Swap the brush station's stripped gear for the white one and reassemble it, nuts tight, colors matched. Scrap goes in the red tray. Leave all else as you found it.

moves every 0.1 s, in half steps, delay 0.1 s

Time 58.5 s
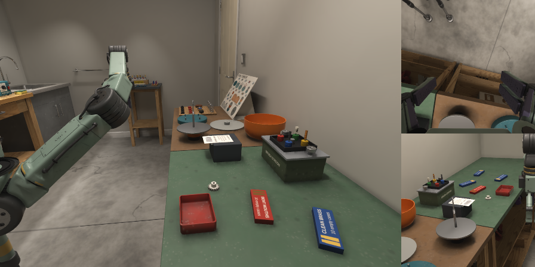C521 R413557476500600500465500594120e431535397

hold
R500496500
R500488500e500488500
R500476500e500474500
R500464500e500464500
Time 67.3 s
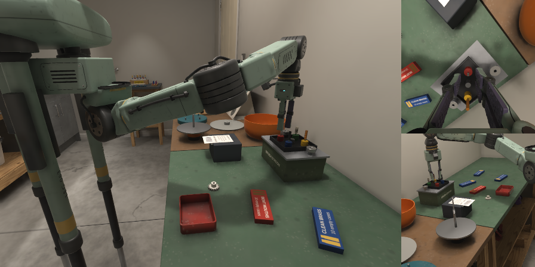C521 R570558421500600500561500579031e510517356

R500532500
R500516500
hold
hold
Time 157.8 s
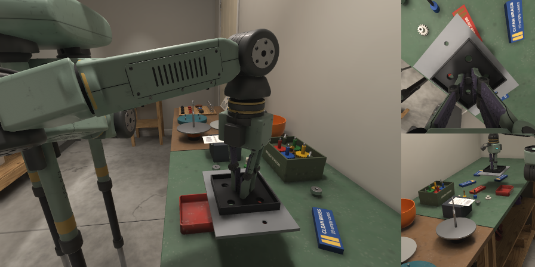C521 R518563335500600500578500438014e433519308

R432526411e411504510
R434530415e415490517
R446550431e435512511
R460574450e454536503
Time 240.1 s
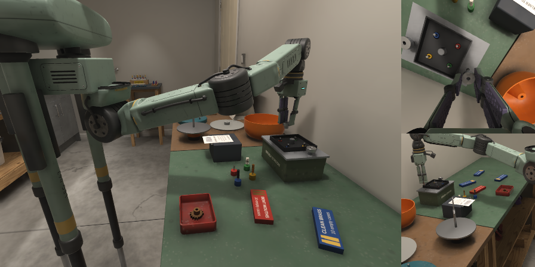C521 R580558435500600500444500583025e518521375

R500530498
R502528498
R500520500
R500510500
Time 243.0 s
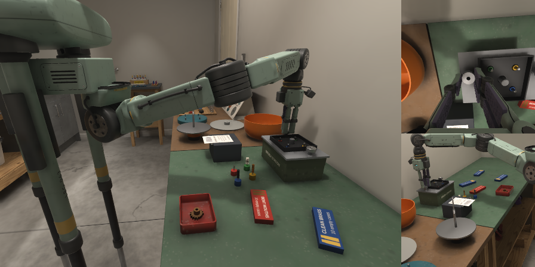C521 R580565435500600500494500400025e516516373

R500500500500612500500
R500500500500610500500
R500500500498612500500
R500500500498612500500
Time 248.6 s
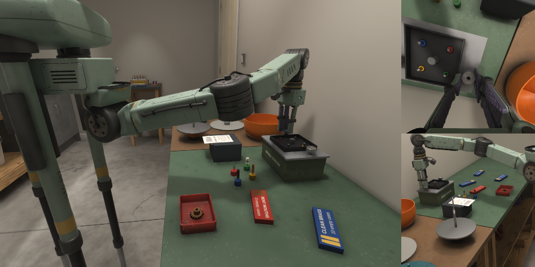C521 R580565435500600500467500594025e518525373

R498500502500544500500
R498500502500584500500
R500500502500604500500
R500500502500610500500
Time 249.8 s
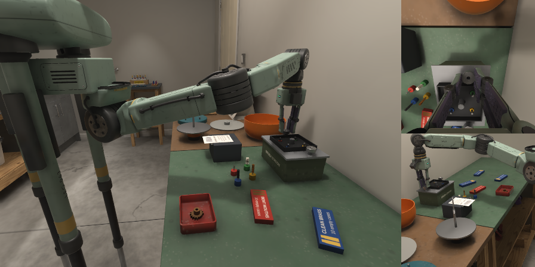C521 R580565435500600500600500501025e517520372

R502498504500608500500
R502498502500610498500
R502498502500610498500
R502498502500608498500
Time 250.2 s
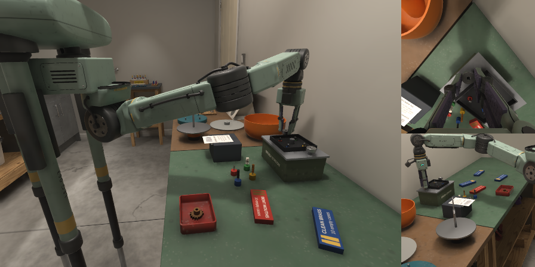C521 R580565435499600500578500437025e517519373

R502498502500610498500
R502498502500610498500
R502498502500610498500
R502498500500612500500
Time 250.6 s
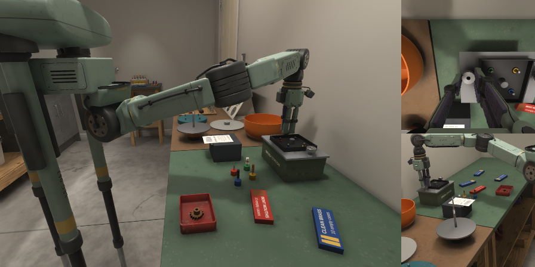C521 R580565435500600500501500400025e516516373

R502498500500608500500
R500498500498610500500
R500498500498610500500
R500498500500608500500
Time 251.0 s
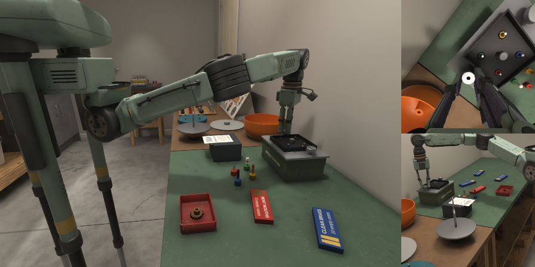C521 R580565435500600500428500431025e515513373

R500498500500608500500
R500498500500610500500
R500498500500606500500
R500498502500600500500
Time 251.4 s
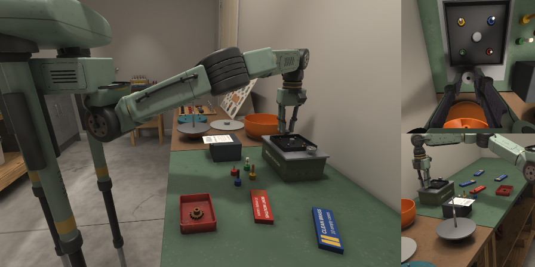C521 R580565435500600500400500503025e514510374

R500498502500564500500
R498498502500526500500
hold
hold
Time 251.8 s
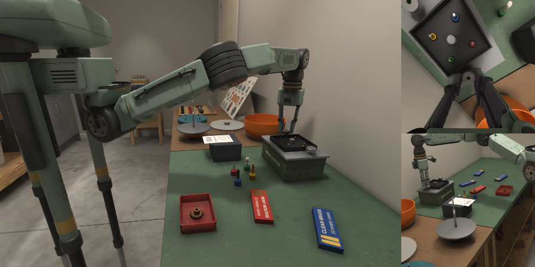C521 R580565435500600500413500549025e513507374

R500498502500498500510
R500498502500498500509
hold
hold
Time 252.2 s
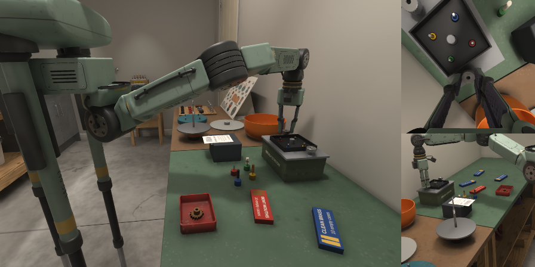C521 R580565435500600500413500549029e513507375

R500500498500494500500
R500500498500458500500
R500500500500416500500
R500502500500396500500
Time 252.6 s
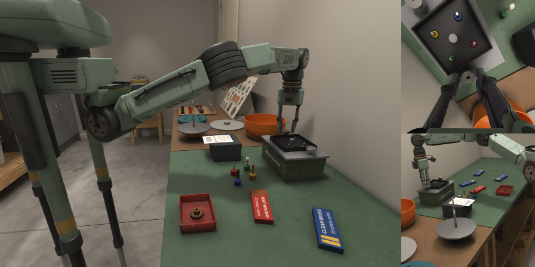C521 R580565435500600500407500538034e513508374

R500500500500392500500
R500500500498394500500
R500500500498394500500
R500502500500394500500
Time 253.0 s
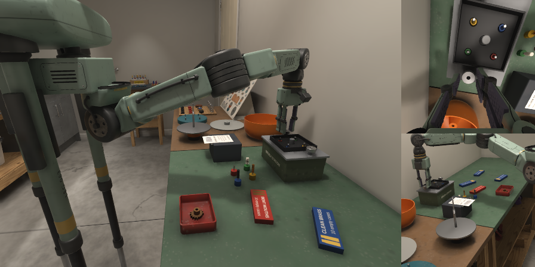C521 R580565435500600500407500462034e514511374

R500500500500392500500
R500500500500394500500
R498500502500394500500
R500500500500396500500
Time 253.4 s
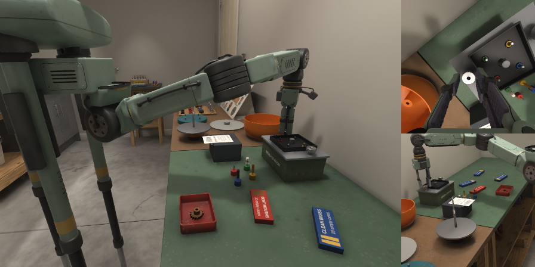C521 R580565435500600500462500408034e515514373

R500500500500394500500
R500500500500394500500
R500500500500394500500
R500500500500394500500
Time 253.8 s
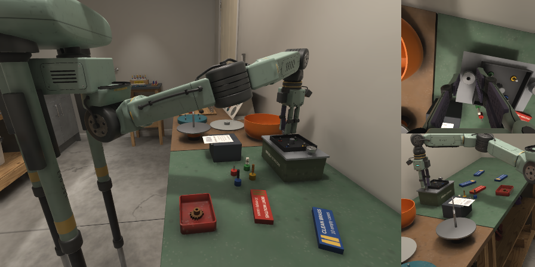C521 R580565435500600500529500404034e516517373

R500500500500394500500
R500500500500394500500
R500500500500394500500
R500500500500392500500
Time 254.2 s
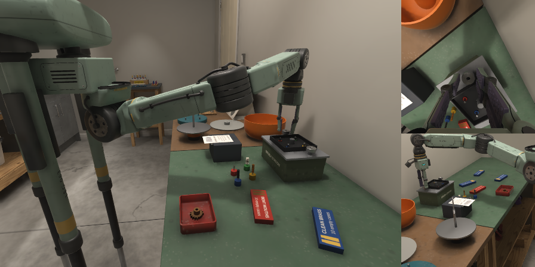C521 R580565435500600500592500461034e517520372

R500500500500394500500
R500502500500392500500
R500500500500394500500
R500500500500394500500
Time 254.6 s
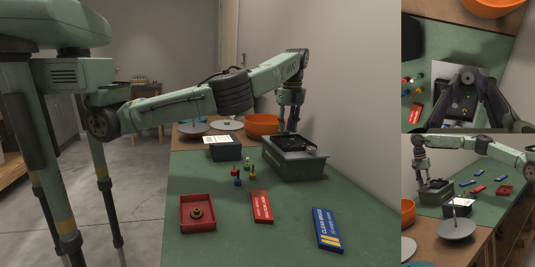C521 R580565435500600500593500538034e517522372

R500500500500394500500
R500500500500394500500
R500500500500392500500
R500500500500392500500
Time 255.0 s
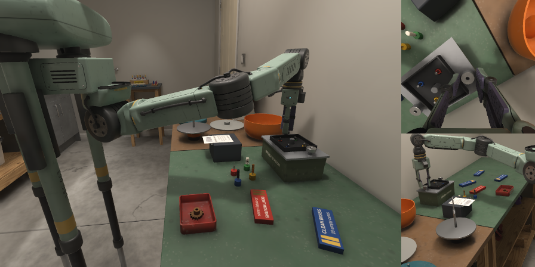C521 R580565435500600500539500592034e518523373

R500500500500400500500
R500500500500438500500
R500500500500478500500
hold
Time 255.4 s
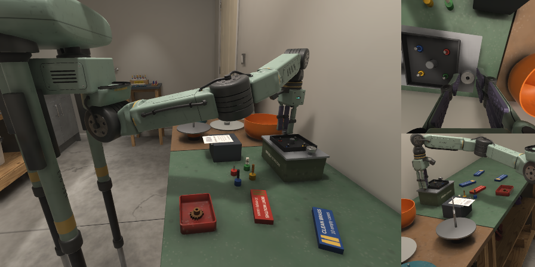C521 R580565435500600500474500597034e518524373

R500500500500500498484
hold
hold
hold
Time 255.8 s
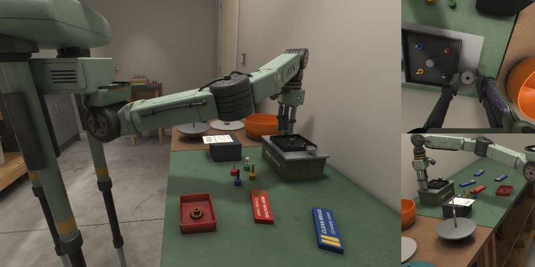C521 R580565435500600500473500596030e518524372

hold
hold
hold
R500500502500500502490
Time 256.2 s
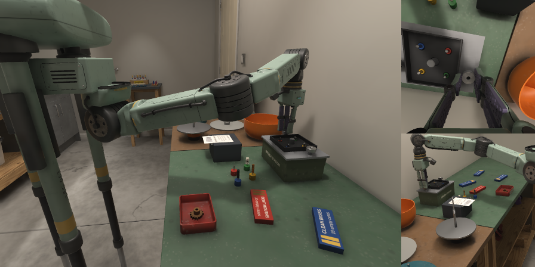C521 R580565435500600500473500596025e518524372

R500500502500508502500
R498500502500544500500
R498500502500582500500
R498500502500602500500
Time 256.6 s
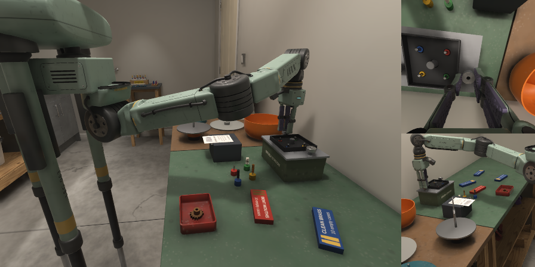C521 R580565435500600500486500599025e518524373

R500500504500608500500
R500500504500606500500
R500498504500608500500
R500498504500608500500e498498500
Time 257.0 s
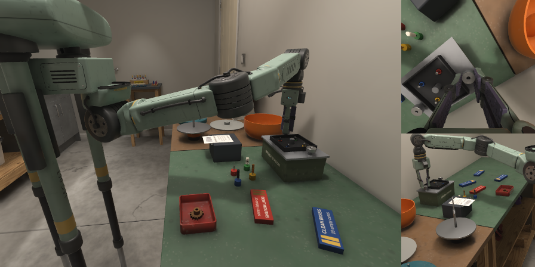C521 R580565435500600500557500582025e518523372

R500498504500606500500
R500498504500610500500
R500498504500610500500
R502498504500608500500
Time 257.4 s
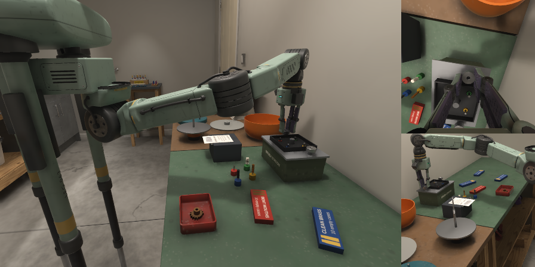C521 R580565435500600500596500527025e517522372

R502498504500608498500
R502498502500608498500
R502498502502608498500
R502498502500608498500
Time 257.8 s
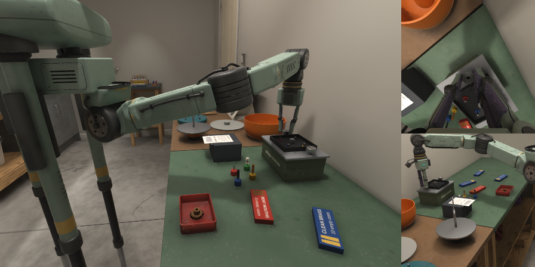C521 R580565435499600500582500443025e517519373

R502498502500610498500
R502498502500610498500
R502498502500608498500
R502498502500606498500
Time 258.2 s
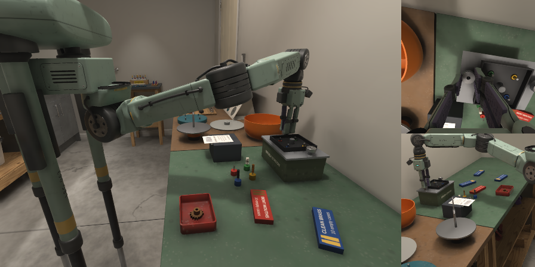C521 R580565435500600500516500401025e516517373

R502498500500606500500
R502498500500608500500
R500498500498606500500
R500498500498608500500
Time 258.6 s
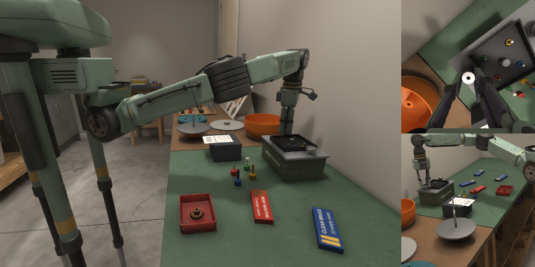C521 R580565435500600500442500418025e515514373

R500498500500608500500
R500498500500608500500
R500498500500606500500
R500498500500608500500
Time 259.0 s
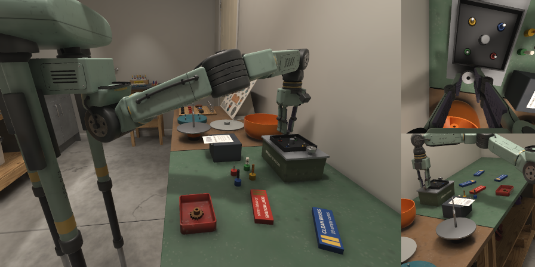C521 R580565435500600500404500474025e514511373

R500498500500598500500
R500498502500562500500
R498498502500524500500
hold
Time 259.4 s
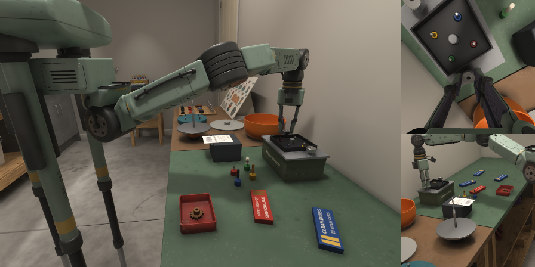C521 R580565435500600500412500547025e513507374

hold
R500498502500500500510
R500498502500500500509
R498498502500498500500
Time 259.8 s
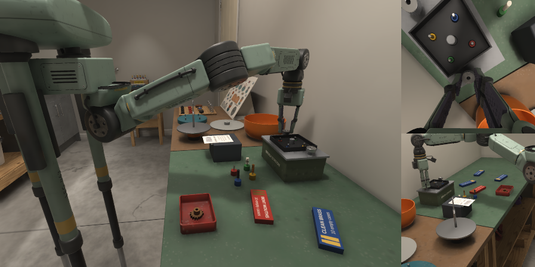C521 R580565435500600500413500549025e513507375

hold
R500500498500492500500
R502500498500456500500
R500500500500418500500
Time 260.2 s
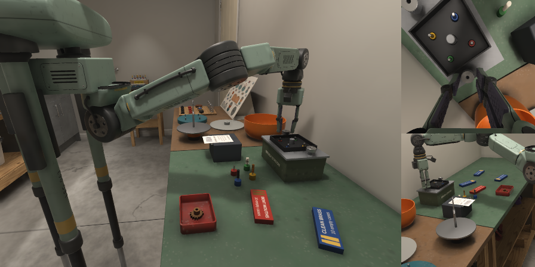C521 R580565435500600500412500547034e513507375

R500500500500398500500
R500500500500392500500
R500502500498394500500
R500500500500396500500
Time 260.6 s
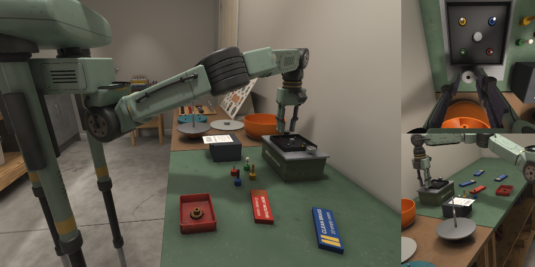C521 R580565435500600500400500490034e514511374

R500500500500396500500
R500500500500392500500
R500500500500392500500
R500502500500394500500
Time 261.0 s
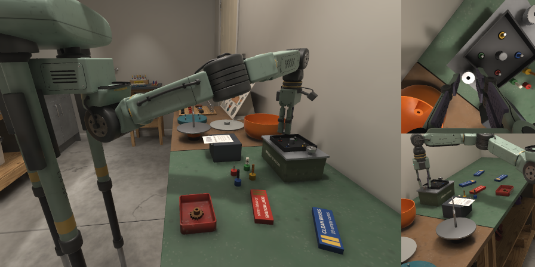C521 R580565435500600500436500423034e515514373

R500502500500392500500
R500500500500392500500
R500500500500396500500
R500500500500394500500
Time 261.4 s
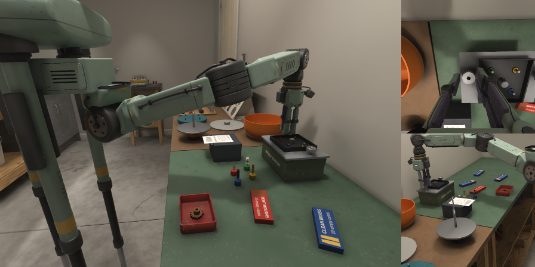C521 R580565435500600500509500400034e516517373

R500500500500394500500
R500500500500398500500
R500500500500438500500
R500500500500476500500
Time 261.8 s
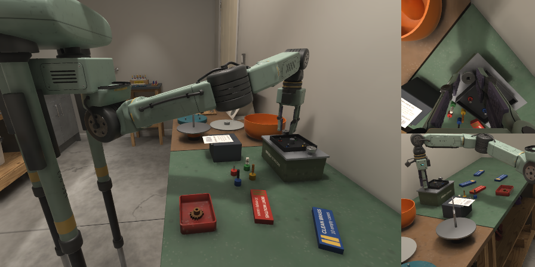C521 R580565435500600500582500442034e517519373

hold
R500500500500500500484
hold
hold
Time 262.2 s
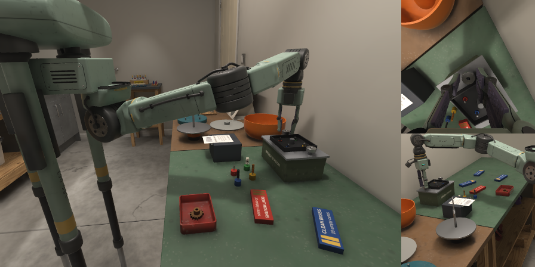C521 R580565435500600500587500451034e517519373

hold
hold
hold
hold
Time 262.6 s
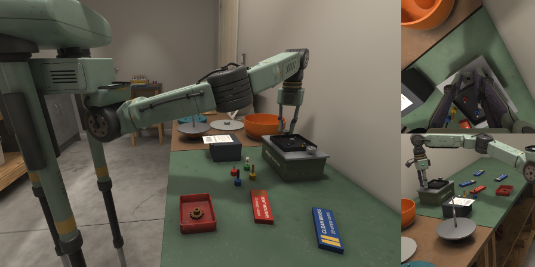C521 R580565435500600500587500451026e517519373

R500500500500500500490
R500500500500506500500
R500500500500540500500
R500500500500576500500
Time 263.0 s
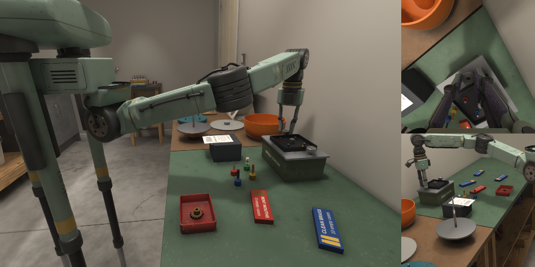C521 R580565435500600500587500450026e517519372

R500500500500594500500
R500500500500596500500
R500500500500596500500
R500500500500594500500e500496502
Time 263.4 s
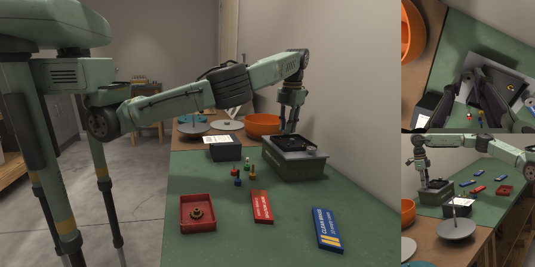C521 R580565435500600500549500413025e516517372

R500500500498596500500
R500500500500596500500
R500500500500596500500
R500500500500594500500
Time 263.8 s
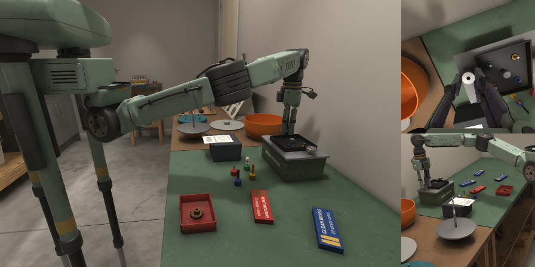C521 R580565435500600500472500404025e516516373

R500500502500580500500
R500500502500564500500
R500500502500558500500
R500500502500556500500
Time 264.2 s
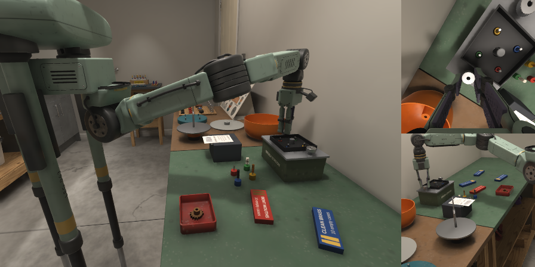C521 R580565435500600500427500432025e515514373

R500500502500556500500
R500500500500558500500
R500500500500558500500
R500500502500554502500
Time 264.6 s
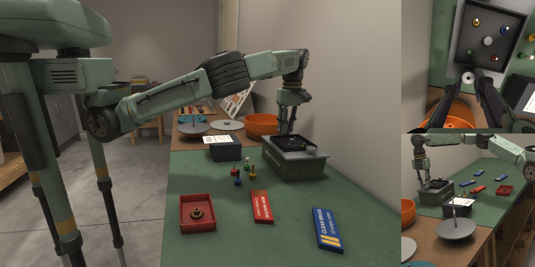C521 R580565435500600500404500472026e514512373

R498500502500534502500
R498500502500514500500
hold
hold
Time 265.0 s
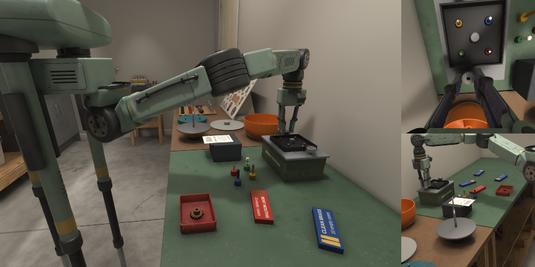C521 R580565435500600500400500497025e514511374

R500498502502524500500
R500498504502544500500
R500498504500532500500
R500500504500512500500
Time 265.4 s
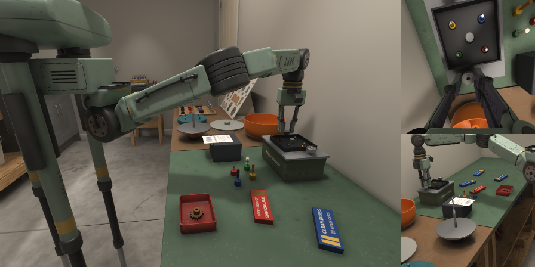C521 R580565435500600500401500513026e514510374

hold
hold
R500500504502522500500
R500500504502538500500
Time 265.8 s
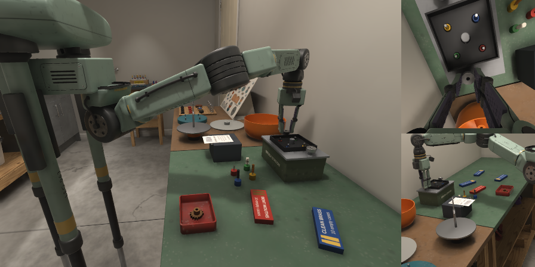C521 R580565435500600499402500517025e514510374

R500500504502530500500
hold
hold
R502500504500502500510
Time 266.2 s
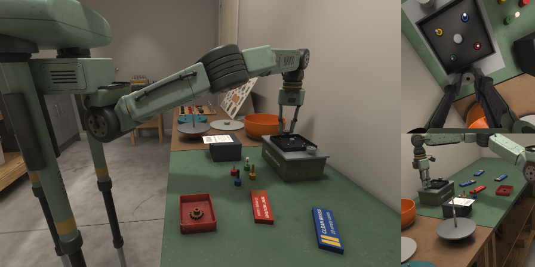C521 R580565435500600500406500534025e513509374

R502500504500502500509
hold
R500500502
R500494500
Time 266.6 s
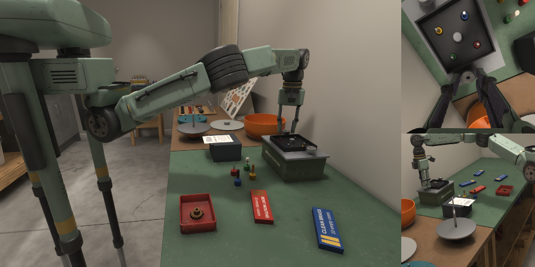C521 R580565435499600500406500535034e514509375

R500476500500494500500
R494458497500484498497
R470462483500466500500e484486468
R444478468500450500500e480506432
